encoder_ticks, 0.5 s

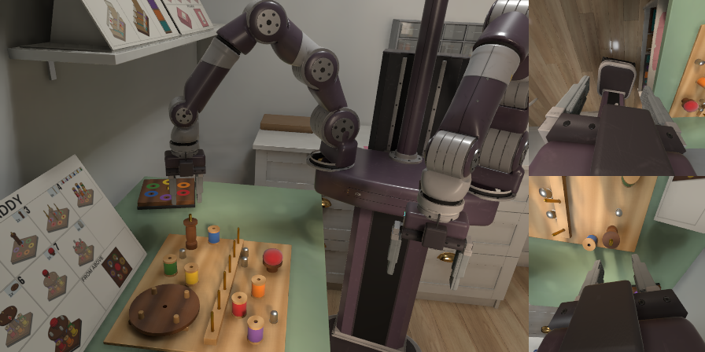R joints 55 25 16 104 0 35 -90, 279 -506 919, 0 -1 -100, 58 -82 1, 52. L joints -21 19 17 104 0 41 21, 411 55 955, 0 0 -100, 0 -100 0, 94. Torso joints 680. Base. Camera 1037 -24 1377, -86 -31 -41, -36 93 4
2677,2335,2227,3229,2043,2445,1023,52,1811,2261,2244,3226,2047,2510,2286,94,680,0,0,2048

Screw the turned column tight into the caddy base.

2633,2333,2232,3234,2051,2439,1015,52,1811,2260,2244,3227,2048,2509,2285,94,680,0,0,2048
